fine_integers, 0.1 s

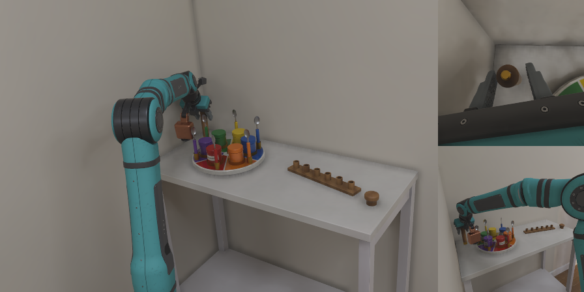R 836 -196 957, 53 -26 -81, -45 -90 0, 46. Base. Camera -1040 -204 1690, 91 -2 -42, -7 -99 -11
83554,-19628,95652,27864,-6565,9034,4637,0,0,0

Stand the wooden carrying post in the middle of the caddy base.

83542,-19622,95404,27880,-6570,9007,4636,-1,-6,0
